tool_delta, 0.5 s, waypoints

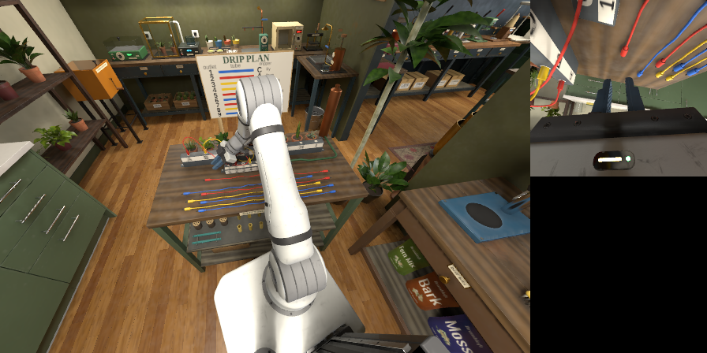R -247 618 612, -71 69 -14, 38 21 -90, 20. Base. Head -26 49. Camera 719, 0 75 66, 100 0 0

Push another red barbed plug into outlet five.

R530513525503494535500 B500500500
